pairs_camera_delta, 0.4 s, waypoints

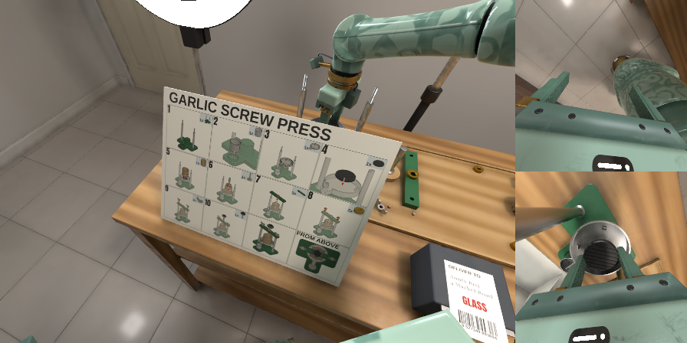R 189 -125 611, 0 63 78, 67 -58 46, 57. L -376 455 464, 0 63 78, 97 -18 15, 110. Base. Camera 1302, 0 -63 -78

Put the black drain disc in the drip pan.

R: position x=-1 y=+6 z=+9 grip=-10 | L: position x=+0 y=+0 z=+0 | base forward=+0 left=+0 turn_left=+0.0
